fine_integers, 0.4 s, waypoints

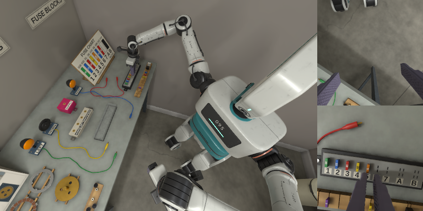R 249 -648 55, 1 0 -100, -70 -71 0, 14. L 486 77 264, 0 0 -100, 0 100 0, 128. Base. Camera 557 29 881, -35 -37 -86, -85 51 13
24914,-64757,5482,-29062,11921,-94,1395,48630,7665,26446,-24,31413,-4,12800,0,0,0

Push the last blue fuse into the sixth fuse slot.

17354,-64648,5335,-29045,11908,-71,1395,48617,7654,26444,-23,31408,-6,12800,-6,-1,-1
